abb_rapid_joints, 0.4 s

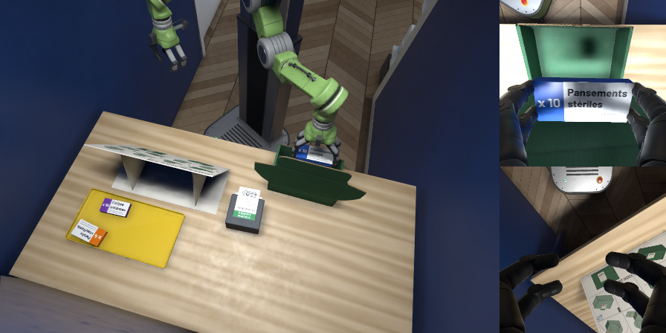R joints -29 -68 93 88 49 -133 -12, 323 -62 271, 12 7 -99, 0 100 7, 50, tips 18 -33 132, 18 33 132, -18 33 132, -18 -33 132. L joints 71 -37 70 82 52 -138 -78, 194 525 231, 4 13 -99, -50 86 9, 112, tips 19 65 148, 18 -64 148, -18 -64 147, -18 64 147. Torso joints 829. Base. Camera 681 707 1101, -31 -30 -90, -73 69 2
T_ROB_R: MoveAbsJ [-28.8,-67.6,92.5,88.3,49.3,-133.1,-11.8], vmax, fine, tool0;
T_ROB_R: g_MoveTo 50.2;
T_ROB_R: Set_thumb [18.4,-33.1,132.0];
T_ROB_R: Set_index [18.4,33.1,131.9];
T_ROB_R: Set_middle [-18.4,32.8,132.1];
T_ROB_R: Set_ring [-18.4,-33.1,131.9];
T_ROB_L: MoveAbsJ [70.7,-36.9,70.3,82.4,52.4,-138.2,-78.2], vmax, fine, tool0;
T_ROB_L: g_MoveTo 112.3;
T_ROB_L: Set_thumb [18.6,64.7,147.6];
T_ROB_L: Set_index [18.4,-63.7,147.5];
T_ROB_L: Set_middle [-18.4,-63.6,147.2];
T_ROB_L: Set_ring [-18.4,64.4,147.0];
Set_torso [829.0];
Set_base [0.0,0.0,0.0];

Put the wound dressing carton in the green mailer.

T_ROB_R: MoveAbsJ [-28.8,-67.6,92.5,88.2,49.3,-133.1,-11.8], vmax, fine, tool0;
T_ROB_R: g_MoveTo 50.5;
T_ROB_R: Set_thumb [18.4,-33.8,132.7];
T_ROB_R: Set_index [18.4,32.5,131.7];
T_ROB_R: Set_middle [-18.4,33.4,131.4];
T_ROB_R: Set_ring [-18.4,-33.3,131.7];
T_ROB_L: MoveAbsJ [70.2,-26.3,54.4,72.5,43.5,-124.8,-86.7], vmax, fine, tool0;
T_ROB_L: g_MoveTo 97.3;
T_ROB_L: Set_thumb [18.6,49.5,149.7];
T_ROB_L: Set_index [18.4,-37.8,149.6];
T_ROB_L: Set_middle [-18.4,-36.6,149.2];
T_ROB_L: Set_ring [-18.4,35.4,149.1];
